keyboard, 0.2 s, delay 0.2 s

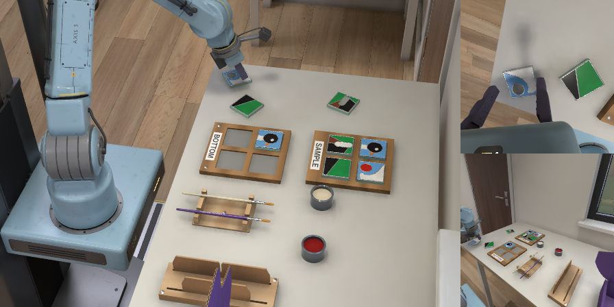R -8 1149 1461, 35 93 12, 35 -1 -94, 67. Camera 1193, -2 70 72, 100 3 0

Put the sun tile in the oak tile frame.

-
